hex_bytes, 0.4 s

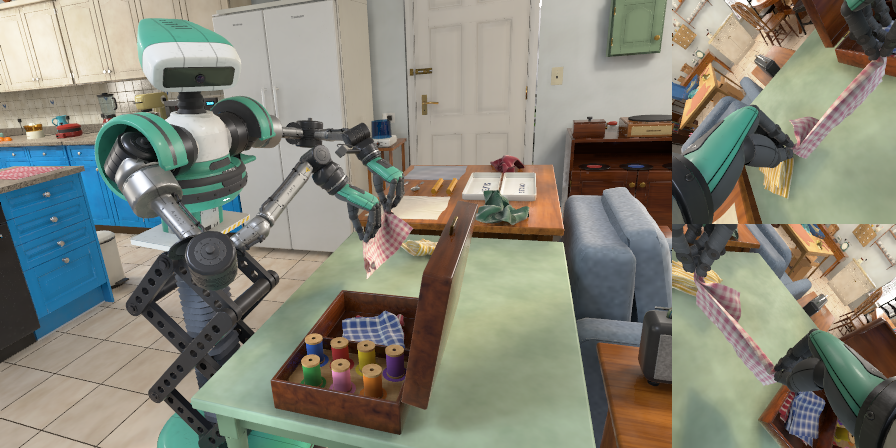R 38 393 1070, -1 100 0, 100 1 -3, 0, tips 15 39 125, 21 51 126, 4 49 126, -13 47 122, -28 49 109. L 115 386 1266, 0 100 0, -79 0 61, 0, tips 13 -38 126, 21 -50 125, 4 -45 124, -12 -47 121, -27 -49 109. Base. Camera 564, -3 32 95, 100 9 0

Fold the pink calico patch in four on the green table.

7E082E7CA801803832FFF8008008008008008008008008008008008008008008007FF7DB7E77FE8077C7FFF800800800800800800800800800800800800800800800800800800
